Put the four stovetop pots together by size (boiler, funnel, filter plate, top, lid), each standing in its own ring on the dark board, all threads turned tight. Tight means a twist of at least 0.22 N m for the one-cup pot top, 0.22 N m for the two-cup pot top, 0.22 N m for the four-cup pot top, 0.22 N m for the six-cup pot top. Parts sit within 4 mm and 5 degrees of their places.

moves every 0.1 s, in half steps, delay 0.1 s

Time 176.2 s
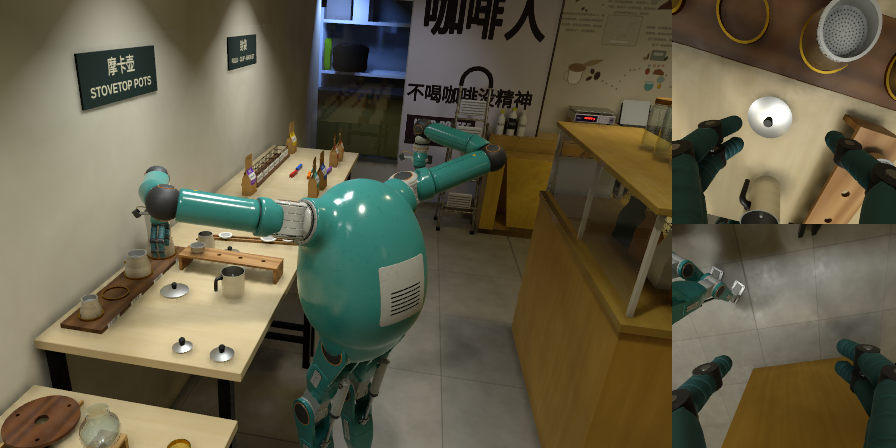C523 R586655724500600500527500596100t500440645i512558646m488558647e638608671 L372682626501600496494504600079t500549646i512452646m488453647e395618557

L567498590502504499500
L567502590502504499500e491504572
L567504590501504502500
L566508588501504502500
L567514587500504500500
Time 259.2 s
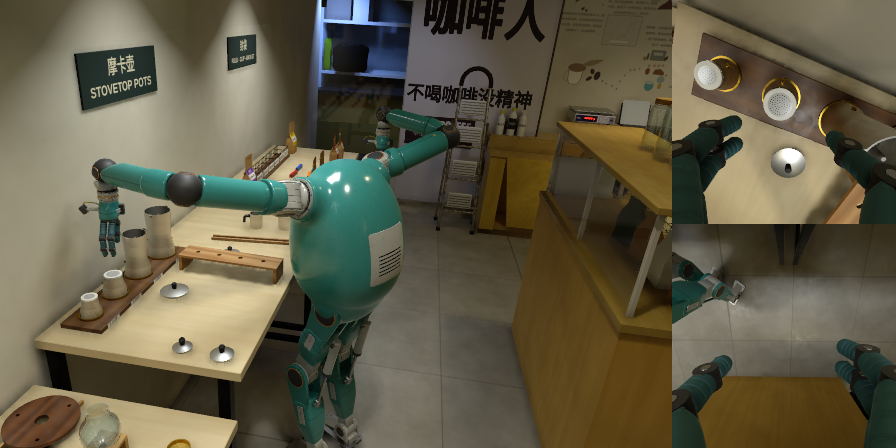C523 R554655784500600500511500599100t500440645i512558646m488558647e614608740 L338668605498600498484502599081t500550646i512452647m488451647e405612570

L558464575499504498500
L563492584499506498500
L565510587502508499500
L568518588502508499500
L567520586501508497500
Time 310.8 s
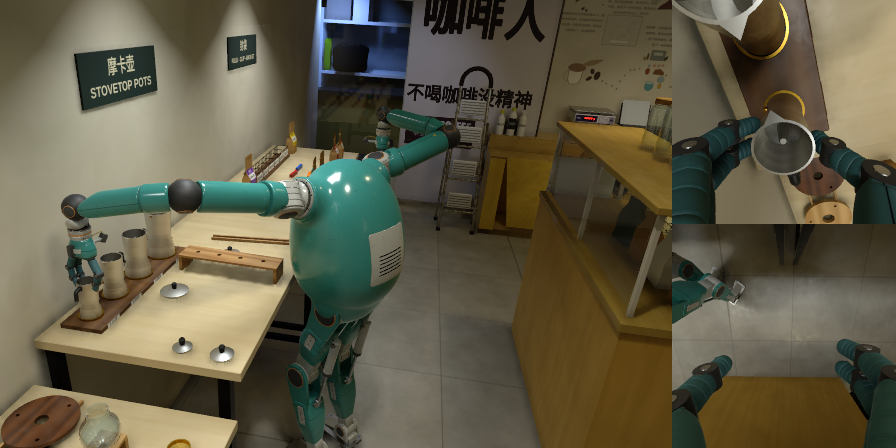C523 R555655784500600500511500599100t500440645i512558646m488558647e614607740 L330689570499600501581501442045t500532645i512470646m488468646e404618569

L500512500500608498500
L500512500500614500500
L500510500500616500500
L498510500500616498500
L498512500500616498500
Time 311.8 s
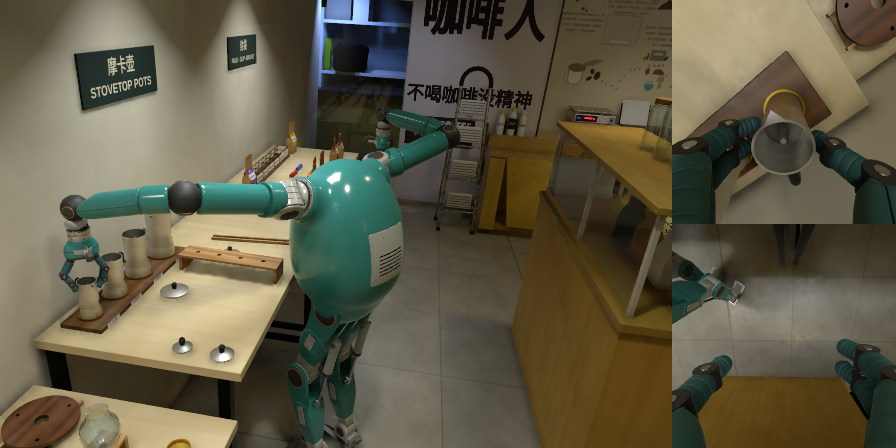C523 R555655784500600500511500599100t500440645i512558646m488558647e614607740 L330689569500600500411500455045t500532645i512470646m488469646e404620569

L498510504500616498500
L498510504500616500500
L498512504500616500500
L500512504500616498500
L500510504500616498500e496498504
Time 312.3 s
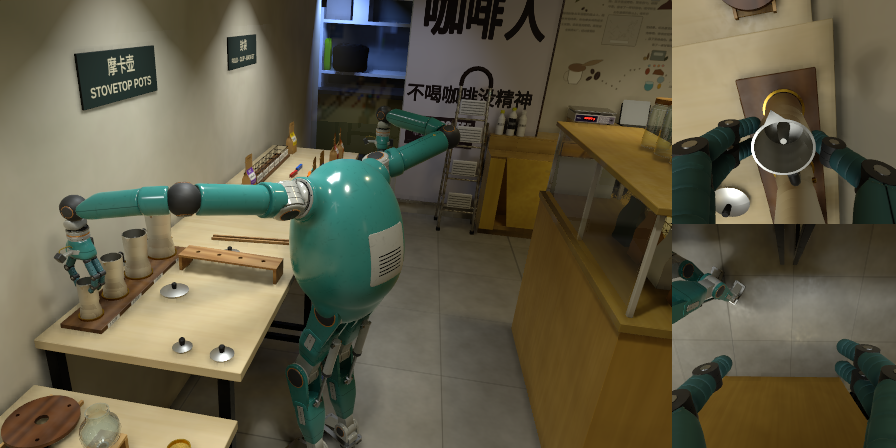C523 R555655784500600500511500599100t500440645i512558646m488558647e614607740 L329689569500600500417500555045t500532645i512470646m488469646e403621569

L500512504500618498500
L500510504500616498500
L502510504500616498500
L502512504500616498500
L502510504500616498500
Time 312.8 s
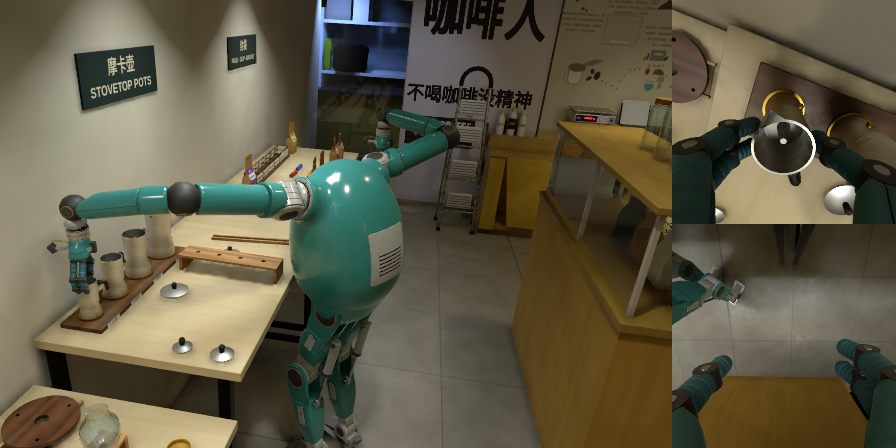C523 R555655784500600500511500599100t500440645i512558646m488558647e614608740 L329689570499600499507501600045t500532645i512470646m488468646e403621569

L502510502500616498500
L502510502500618498500
L502510502500614498500
L502510500500600500500
L502510500500580500500
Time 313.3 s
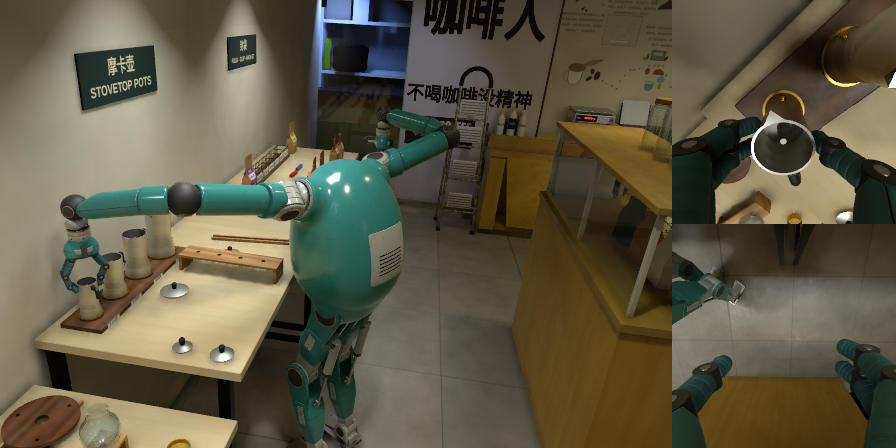C523 R555655784500600500511500599100t500440645i512558646m488558647e614608740 L329690570499600500590501544045t500532645i512470646m488468646e404620569

L502504500500550498500
L500498500500524498500
hold
hold
hold
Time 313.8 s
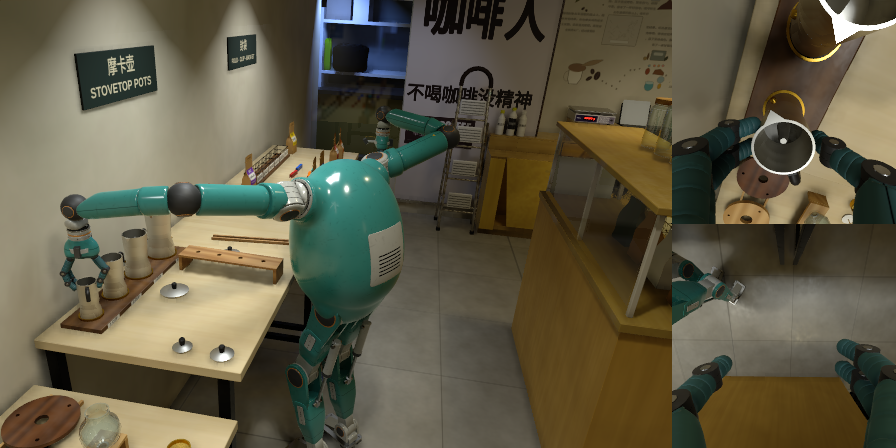C523 R554655784500600500511500599100t500440645i512558646m488558647e614608740 L330689570500600500599500514045t500532645i512470646m488468646e404620569

Lt500479494i500516496m500517496
Lt500491498i500507499m500507499
Lt500501500i500499500m500499500
L500498500500498500500t500502500i500498500m500498500
L500488500500488500500t500503500i500497500m500497500
L500476500500470500500t500503500i500496500m500496500
L500470498500438500500t500505500i500494500m500495500
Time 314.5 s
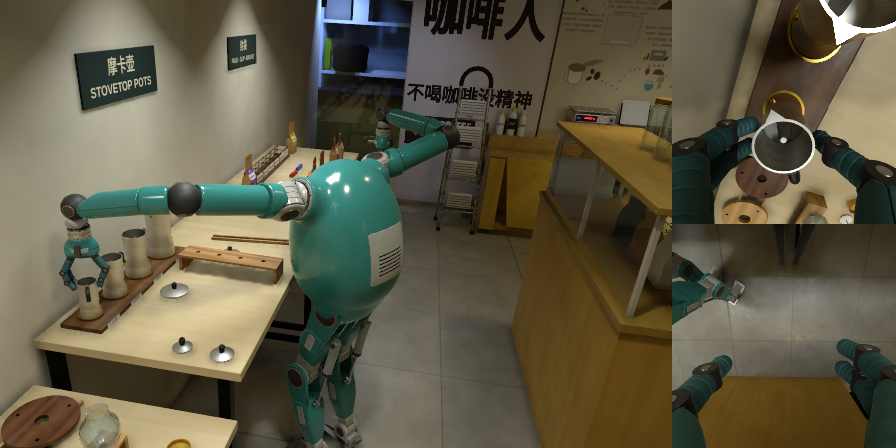C523 R554655784500600500511500599100t500440645i512558646m488558647e614608740 L330688570500600500598500521051t500535645i512467646m488465647e404620569

L498472498500410500500t500503500i500495500m500497500
L498484498500396500500
L498496500500394500500
L498500500500394500500
L498500498500392500500
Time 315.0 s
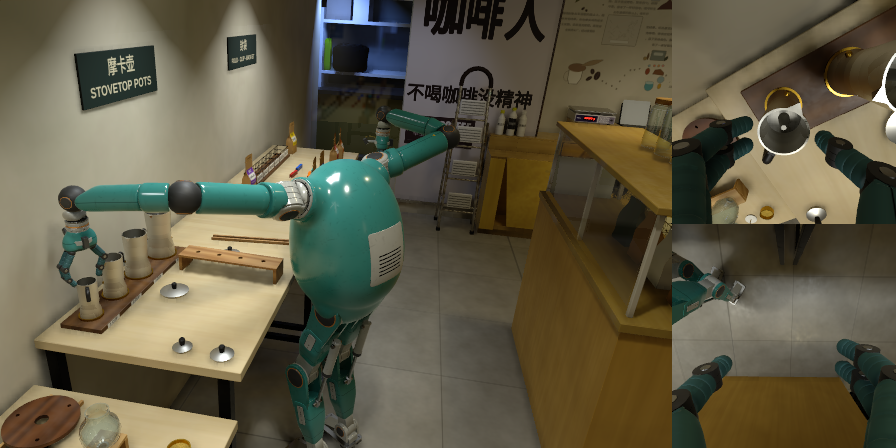C523 R554655784500600500511500599100t500440645i512558646m488558647e614608740 L329683570500600500548500588059t500539645i512462646m488462647e404619569

L500500498498392500500
L500502498498392500500
L502502498500392500500
L502502498500392500500
L502500498500394500500
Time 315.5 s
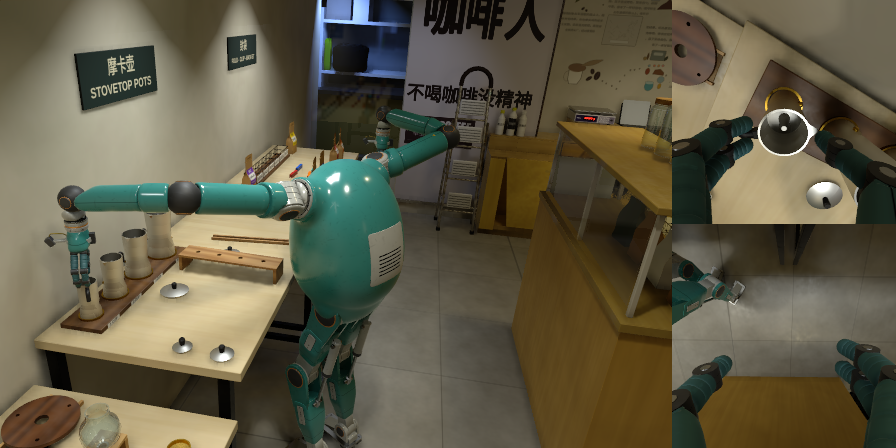C523 R554655784500600500511500599100t500440645i512558646m488558647e614608740 L329683569500600500444500583059t500539645i512462646m488462647e404620569

L502500498500394500500e500492502
L502500498500392500500
L500500500500392502500
L502512500498392500500
L502518500500398500500
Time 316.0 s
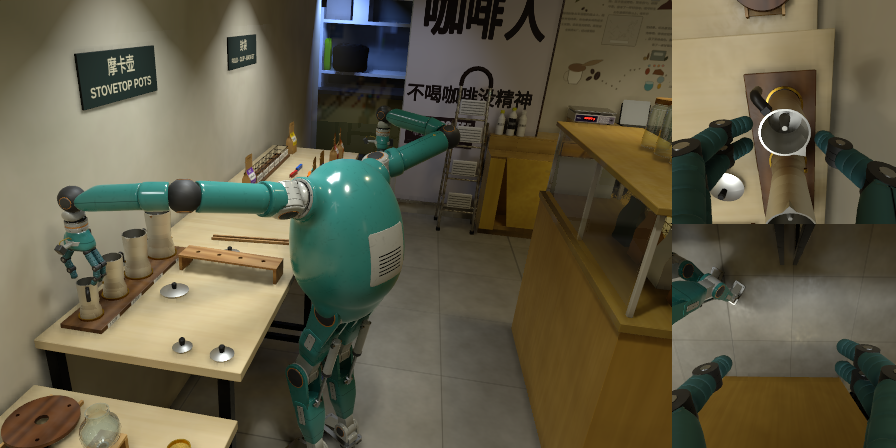C523 R554655784500600500511500599100t500440645i512558646m488558647e614608740 L330683569500600500400500508059t500539645i512462646m488462647e404618569

L502528500500424500500
L502530500500452500500
L500520500500478500500
L500508500
hold
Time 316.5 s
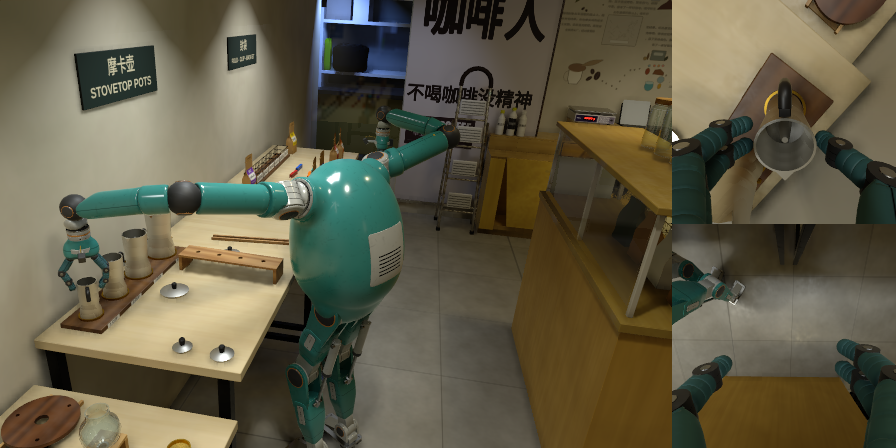C523 R554655784500600500511500599100t500440645i512558646m488558647e614608740 L330689569500600500409500459059t500539645i512462646m488462647e404620569

L500500500500500500500
Lt500496500i500504500m500504500
Lt500495500i500505500m500505500
hold
Lt500499500i500505500m500505500
Lt500501500i500505500m500505500
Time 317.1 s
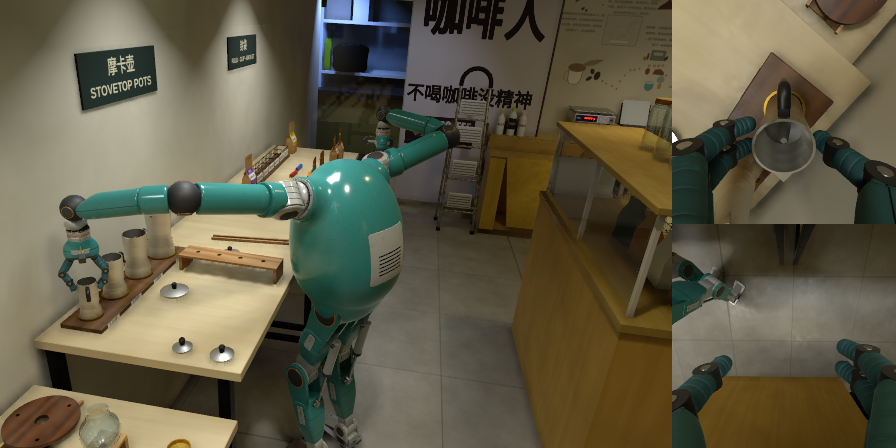C523 R554655784500600500511500599100t500440645i512558646m488558647e614608740 L330689569500600500409500459051t500535645i512467646m488466647e404620569

Li500505500m500505500
Li500505500m500499500
Li500501500
Lt500491499i500505499m500507499
Lt500481496i500512497m500515497
L500500500500502500500t500475493i500518495m500520495
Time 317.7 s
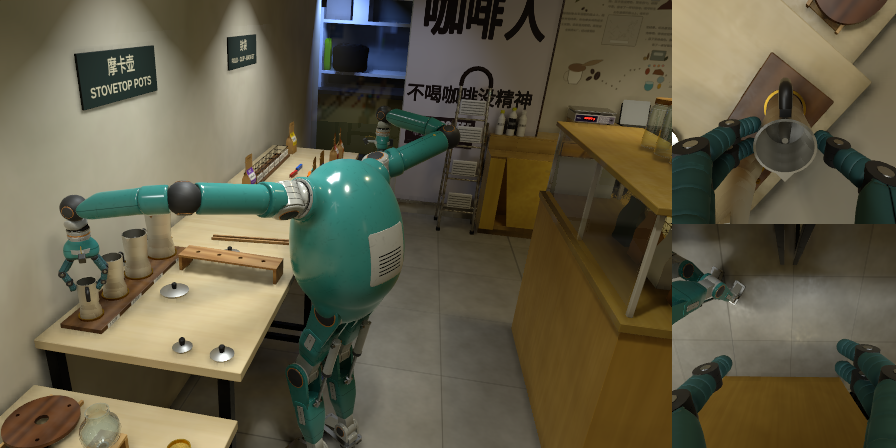C523 R554655784500600500511500599100t500440645i512558646m488558647e614608740 L330689569500600500409500459048t500535645i512470647m488469647e404620569

L500506500500506500500i500518495
L500512500500516500500t500476493i500519495m500521495
L500512500500542500500
L500512500500570498500m500520495
L498512500500592498500t500476493
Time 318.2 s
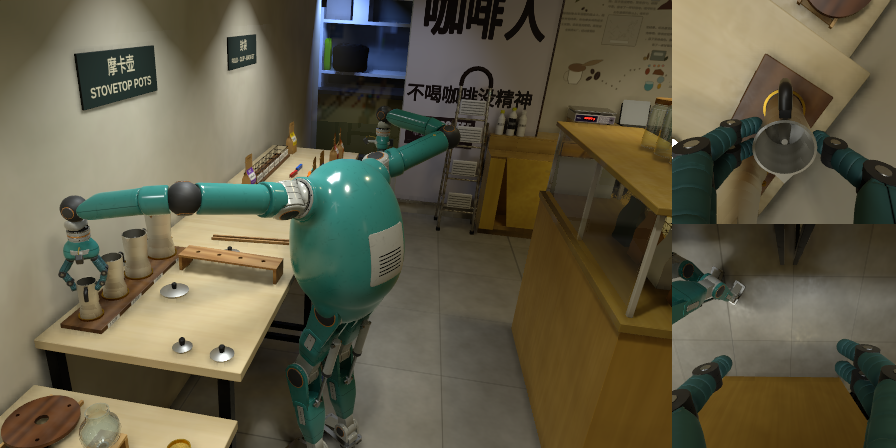C523 R555655784500600500511500599100t500440645i512558646m488558647e614607740 L330690569500600500402500480045t500534645i512472646m488470646e404620569

L498510500500606498500
L498510500500614500500
L498512502500616500500
L498510502500614500500
L500510502500614498500
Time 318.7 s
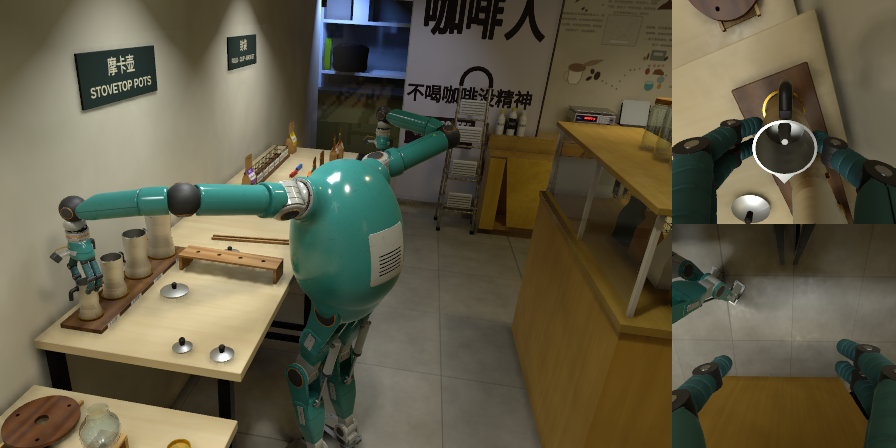C523 R555655784500600500511500599100t500440645i512558646m488558647e614607740 L329690569500600500429500570045t500534645i512472646m488470646e403621569

L500510502500616498500
L500510502500616500500
L500510502500614500500
L502510502500612498500
L502510502500598498500
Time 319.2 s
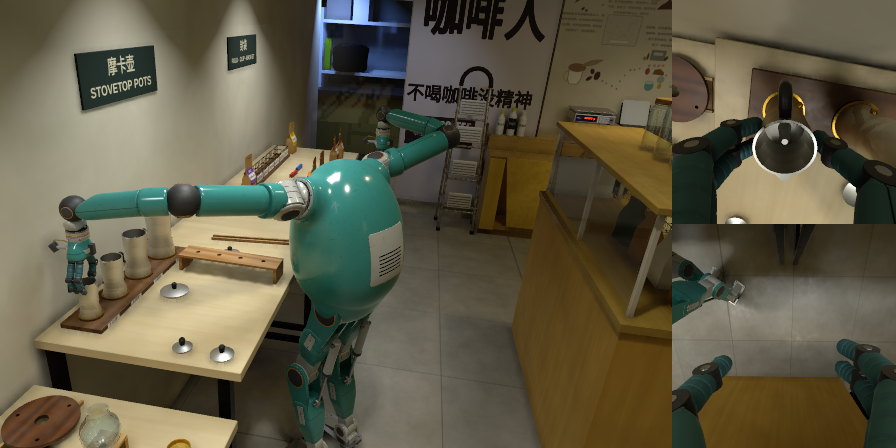C523 R555655784500600500511500599100t500440645i512558646m488558647e614608740 L329690569499600500525500597045t500534645i512472646m488470646e403622569

Re500500500 L502510500500578500500e500494502
L502504500500550500500
L502498498500524498500
L502498498500508498500
hold
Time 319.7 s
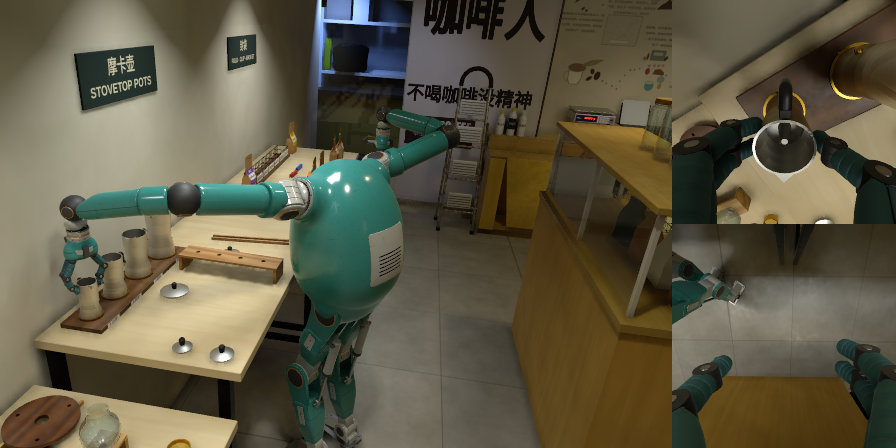C523 R554655784500600500511500599100t500440645i512558646m488558647e614608740 L329690570500600500568500573045t500534645i512472646m488470646e403621569

hold
Lt500482496i500514497m500515497
Lt500494499i500505499m500505499
Lt500501500i500499500m500499500
L500498500500498500500t500502500i500498500m500498500
L500488500500488500500t500503500i500497500m500497500
L498478500500472500500t500503500i500496500m500496500
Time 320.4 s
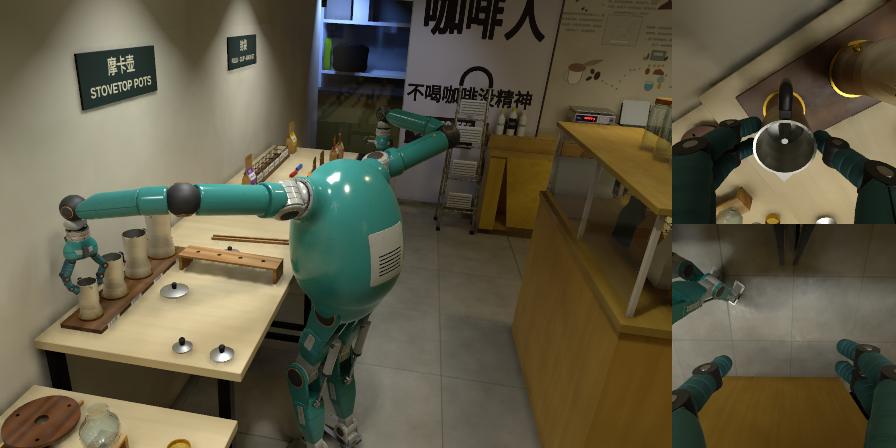C523 R554655784500600500511500599100t500440645i512558646m488558647e614608740 L329689570500600500567500574050t500536645i512470646m488468647e403621569

L498472498500440500500t500505500i500491500m500494500
L500472498498412500500t500503500m500495500
L500482498498400500500t500501500i500495500m500497500
L500494498500398500500
L500502498500396500500
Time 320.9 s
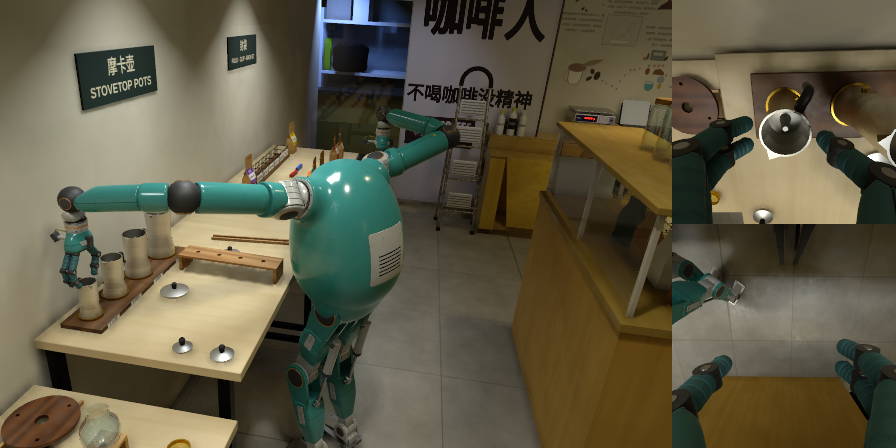C523 R554655784500600500511500599100t500440645i512558646m488558647e614608740 L329683569500600499505501600061t500540645i512462646m488462647e403619570

L502502498500396500500
L502500498500396500500
L502500498500396502500
L502500500500396500500
L502502500500396500500
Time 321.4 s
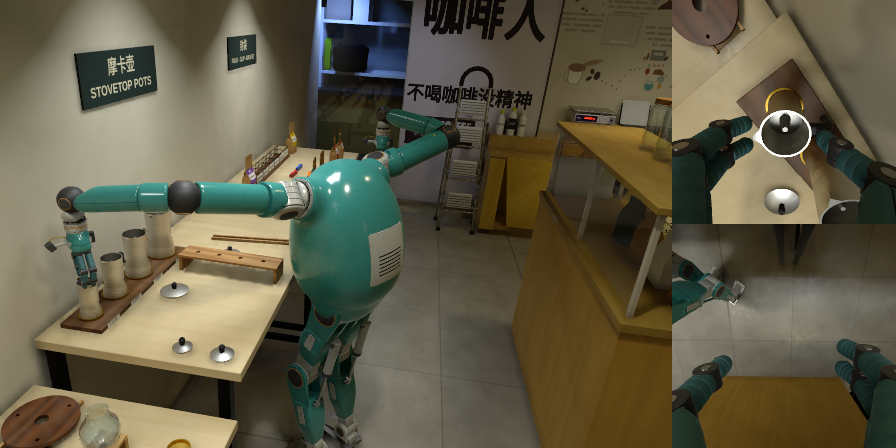C523 R554655784500600500511500599100t500440645i512558646m488558647e614608740 L329683569500600500415500553060t500540645i512462646m488462647e404619569

L502510502500396500500
L502520500500400500500
L502528500500424500500
L502532500500454500500
L500522500500478500500
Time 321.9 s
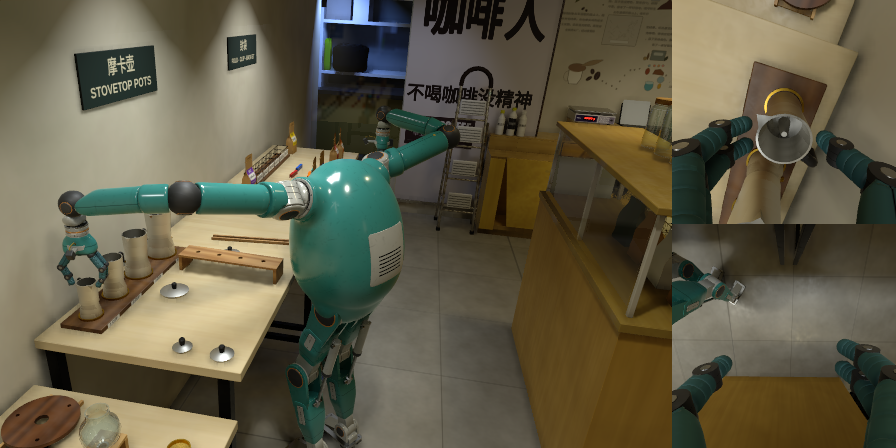C523 R554655784500600500511500599100t500440645i512558646m488558647e614608740 L330688569500600500401500483060t500540645i512462646m488462647e404620569

hold
hold
hold
Lt500495500i500505500m500505500
hold
Lt500495500i500505500m500505500
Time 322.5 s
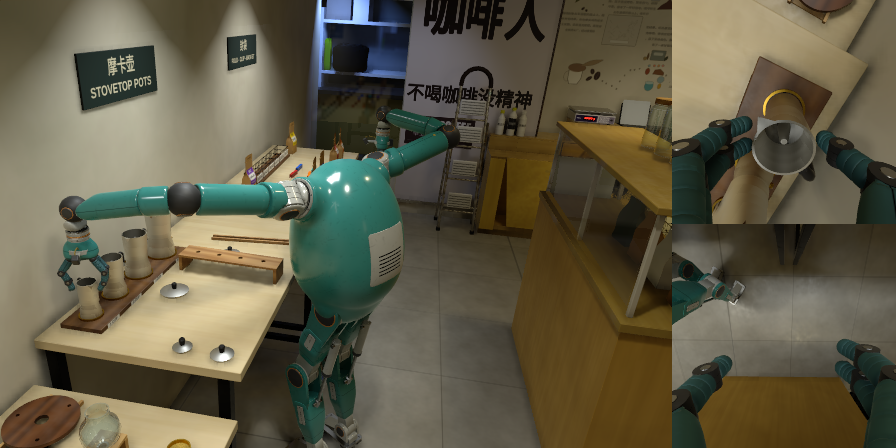C523 R554655784500600500511500599100t500440645i512558646m488558647e614608740 L330690569500600500403500478057t500538645i512463646m488464647e404621569

Lt500495500i500505500m500505500
Lt500495500i500505500m500505500
Lt500501500i500505500m500501500
Lt500501500i500505500
Lt500495499i500503499m500504499
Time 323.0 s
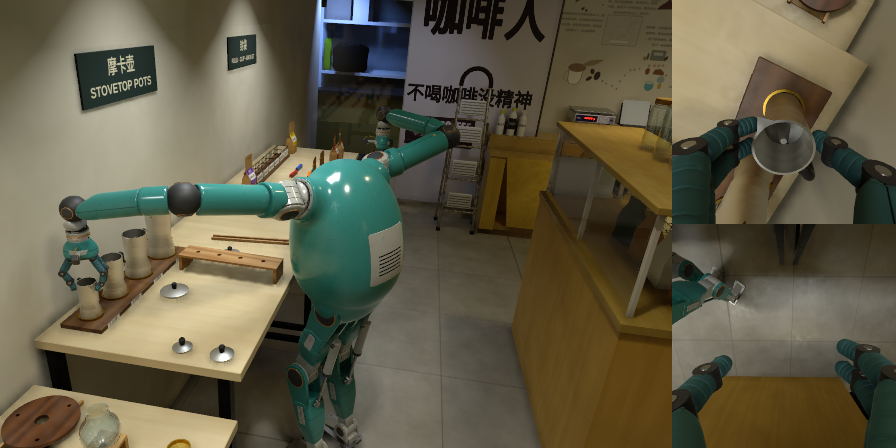C523 R554655784500600500511500599100t500440645i512558646m488558647e614608740 L330690569500600500403500478049t500535645i512470647m488467647e404620569

Lt500484497i500508498m500511498
L500502500500502500500t500475493i500514496m500518495
L500506500500506500500t500475492i500517495m500520495
L500514500500516500500t500475492i500518495m500521494
L500522500500540498500t500476493m500521495
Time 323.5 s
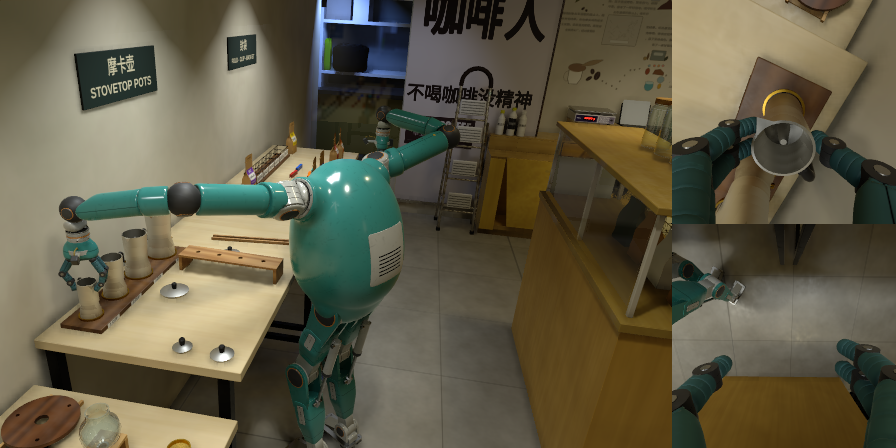C523 R555655784500600500511500599100t500440645i512558646m488558647e614607740 L330690569500600501401500483045t500532645i512471646m488468646e404621569

L500530500498562498500
L498532500498568498500
L498530500500566498500
L498530500500558498500
L500528500500548498500
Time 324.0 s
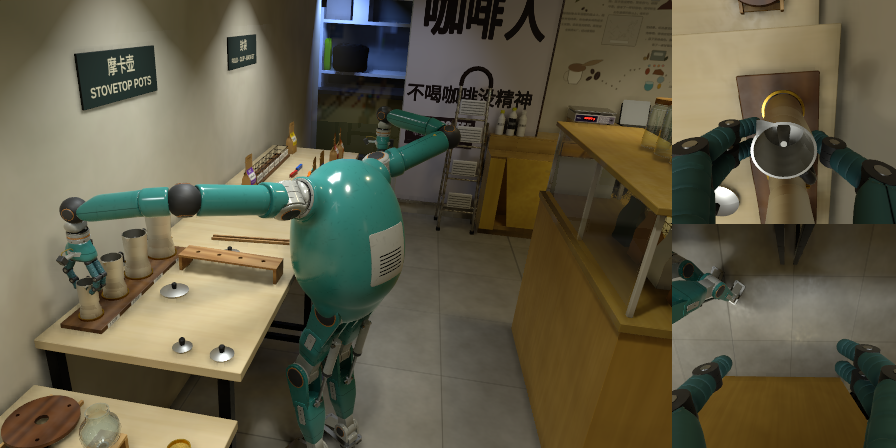C523 R555655784500600500511500599100t500440645i512558646m488558647e614607740 L329691569499600500407499537045t500532645i512471645m488469646e403622569

L500526500500540498500
L500526500500536496500
L500526500500534496500
L500526500500532498500
L500526502498530498500
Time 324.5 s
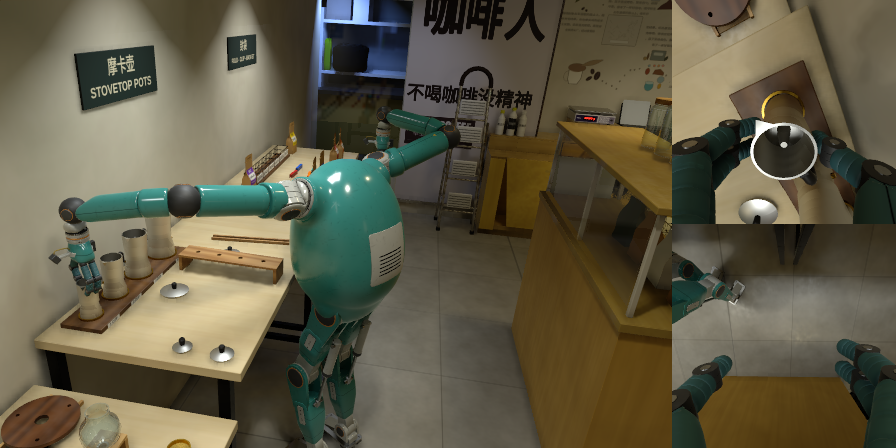C523 R555655784500600500511500599100t500440645i512558646m488558647e614607740 L329691569499600500423499564045t500532645i512472645m488469646e403622569

L500526502498530498500
L500524500500530498500
L502524500500530498500
L502522502500524496500
L502522502500516496500
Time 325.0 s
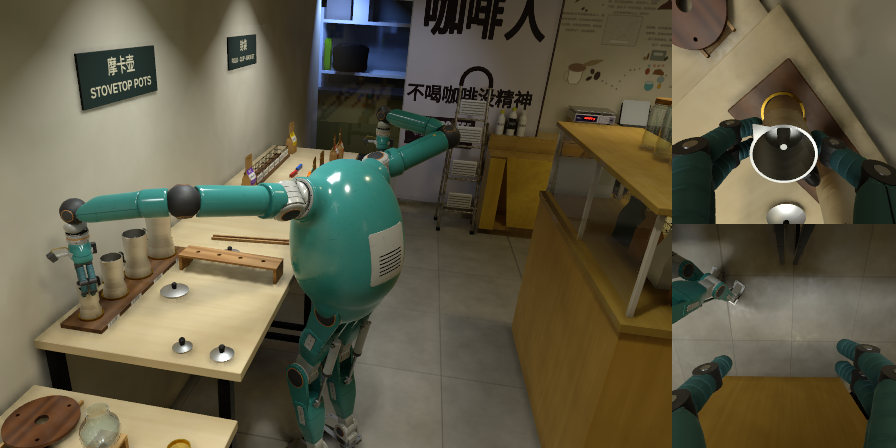C523 R555655784500600500511500599100t500440645i512558646m488558647e614608740 L329692569499600500440500580044t500532645i512472645m488469646e403623569

L502520500500512498500
L498502498500498500500
hold
hold
hold
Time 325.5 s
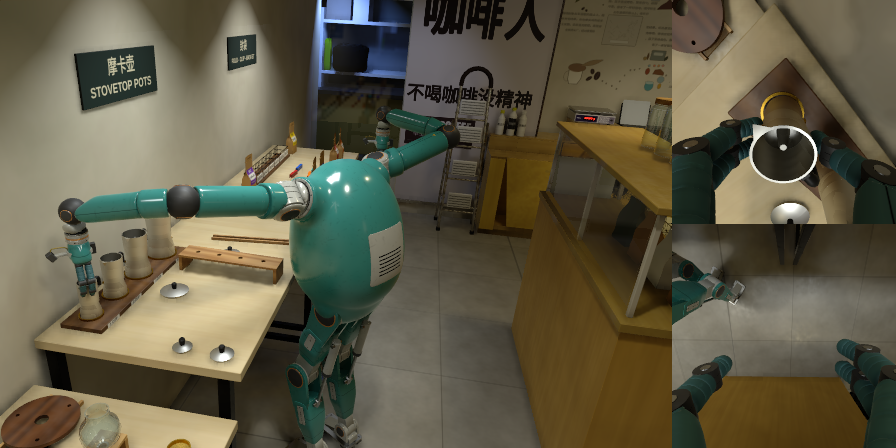C523 R554655784500600500511500599100t500440645i512558646m488558647e614608740 L328692569499600500441499581044t500532645i512472646m488468646e403623569

hold
Lt500482495i500513497m500515497
Lt500494499i500504499m500505499
Lt500501500i500499500m500499500
L500502500t500502500i500498500m500498500
L500492500t500503500i500497500m500497500
L500480500t500504500i500496500m500496500
L500472500t500508500i500490500m500493500
L500472500t500506500m500495500
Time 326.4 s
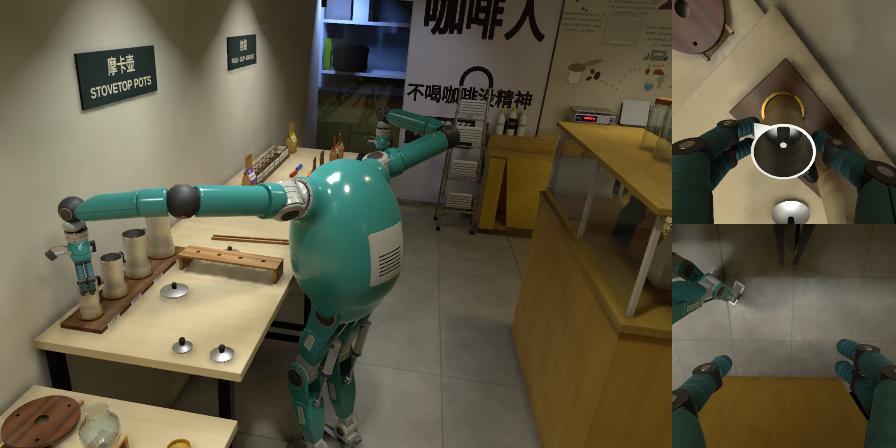C523 R554655784500600500511500599100t500440645i512558646m488558647e614608740 L328689569499600500441499581053t500536645i512468646m488464646e403621569

L500482500i500493500
Lt500501501i500497501
hold
hold
L508478506t500491500i500509500m500508500
L518456517t500488500i500512500m500512500
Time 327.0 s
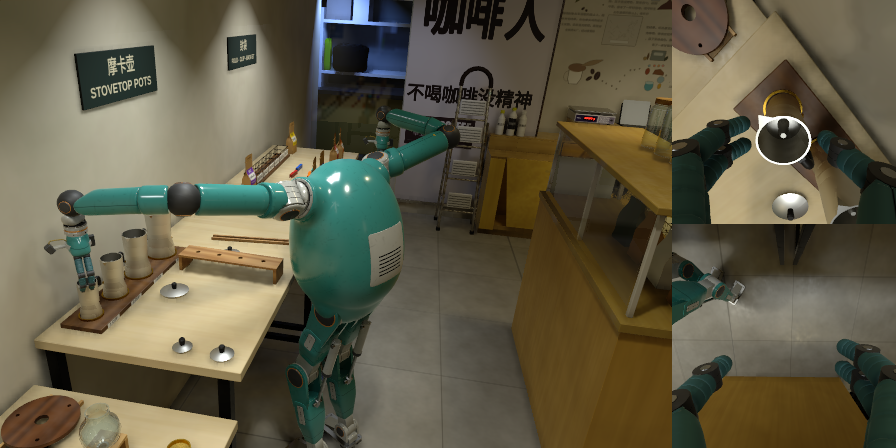C523 R554655784500600500511500599100t500440645i512558646m488558647e614608740 L329685569500600500441500581064t500541646i512460647m488460646e404620569

L539446535t500488500i500512500m500512500
L559452550t500497500i500502500m500502500
L570460560500500498500t500490498i500508499m500507499
L574472566500502498500t500498500i500501500m500501500
L574492568500502498500t500490498i500508499m500508499
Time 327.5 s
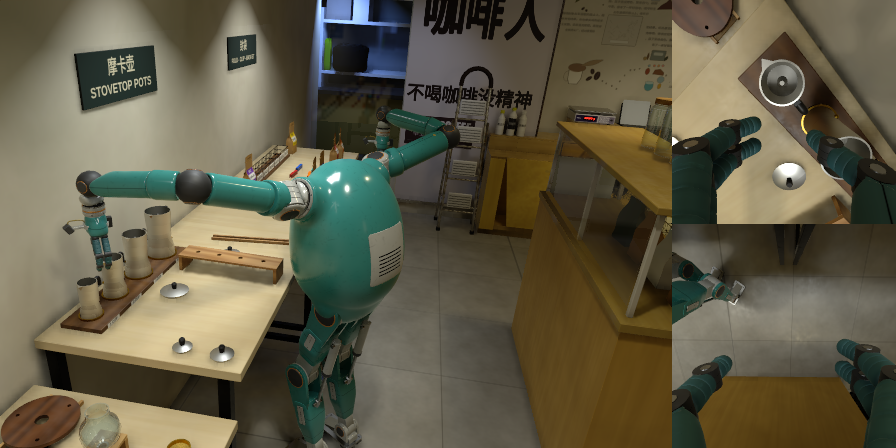C523 R555655784500600500511500599100t500440645i512558646m488558647e614608740 L342673581499600499441500581038t500527645i512472646m488472646e416605562

L576508568500502498500t500500501i500502500m500502500
L574526566t500495499i500504499m500504499
L570540562500502498500t500503501i500500501m500500501
L564554558
L560562554500502496500i500499501
